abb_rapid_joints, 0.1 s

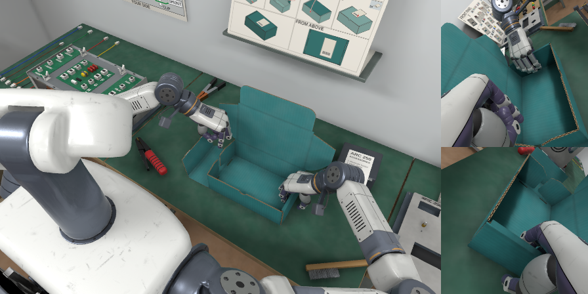R joints 53 49 -67 95 96 -62 -56, 498 -165 28, 0 -1 -100, 1 100 -1, 24, tips 14 28 124, 21 66 125, 4 67 125, -13 67 122, -27 69 109. L joints 47 45 -48 113 81 -65 -20, 489 87 154, 5 -15 -99, -30 94 -16, 0, tips 21 -44 80, 18 -48 125, 6 -43 74, -10 -40 66, -22 -39 60. Torso joints 696. Base. Camera -25 -306 913, 51 39 -77, 55 -83 -5
T_ROB_R: MoveAbsJ [52.7,48.7,-67.5,94.6,95.7,-62.1,-55.9], vmax, fine, tool0;
T_ROB_R: g_MoveTo 24.0;
T_ROB_R: Set_thumb [14.4,27.6,123.9];
T_ROB_R: Set_index [20.8,66.3,125.2];
T_ROB_R: Set_middle [3.9,66.8,124.9];
T_ROB_R: Set_ring [-12.8,67.1,121.5];
T_ROB_R: Set_little [-27.5,68.9,108.8];
T_ROB_L: MoveAbsJ [47.4,44.6,-47.8,113.1,80.6,-64.8,-19.7], vmax, fine, tool0;
T_ROB_L: g_MoveTo 0.0;
T_ROB_L: Set_thumb [21.1,-44.3,80.1];
T_ROB_L: Set_index [17.6,-47.9,124.5];
T_ROB_L: Set_middle [6.2,-43.4,74.4];
T_ROB_L: Set_ring [-10.0,-40.1,66.5];
T_ROB_L: Set_little [-22.0,-38.8,59.9];
Set_torso [695.8];
Set_base [0.0,0.0,0.0];

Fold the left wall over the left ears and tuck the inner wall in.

T_ROB_R: g_MoveTo 23.3;
T_ROB_R: Set_thumb [14.5,27.7,123.9];
T_ROB_R: Set_index [20.8,66.1,125.1];
T_ROB_R: Set_middle [3.9,66.1,125.6];
T_ROB_R: Set_ring [-12.7,67.4,121.5];
T_ROB_R: Set_little [-27.9,68.5,108.8];
T_ROB_L: MoveAbsJ [48.6,46.3,-46.4,108.1,89.5,-68.6,-31.6], vmax, fine, tool0;
T_ROB_L: Set_thumb [21.1,-44.4,80.0];
T_ROB_L: Set_index [17.7,-47.8,124.5];
T_ROB_L: Set_middle [6.3,-44.0,73.9];
T_ROB_L: Set_ring [-10.0,-40.1,66.4];
T_ROB_L: Set_little [-21.7,-38.3,60.7];
Set_base [0.0,-0.1,0.0];
